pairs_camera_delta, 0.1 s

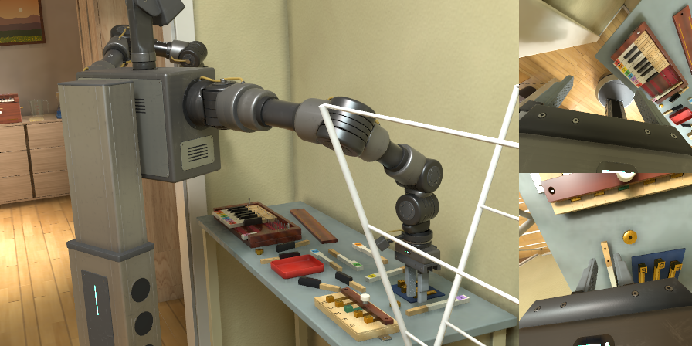R 362 279 1533, 5 97 22, -40 -18 90, 30. L -201 -127 2321, 5 97 22, 78 10 -62, 110. Base. Camera 677, -5 -97 -22

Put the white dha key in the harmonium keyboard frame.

R: position x=+1 y=+4 z=+2 grip=-7 | L: position x=+0 y=+0 z=+0 | base forward=+0 left=+0 turn_left=+0.0
